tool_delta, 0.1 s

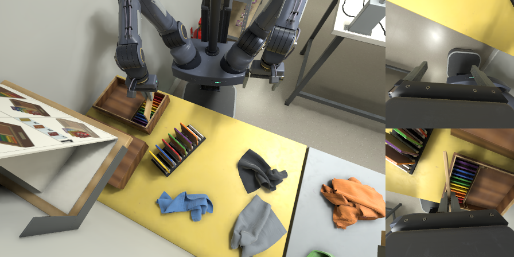R -211 634 439, 0 100 0, -100 0 6, 5. L 254 629 481, 0 100 0, -99 0 16, 110. Base. Camera 801, -4 91 42, 100 4 0

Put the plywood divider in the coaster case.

R485534500499499518499 L500500500500500500500
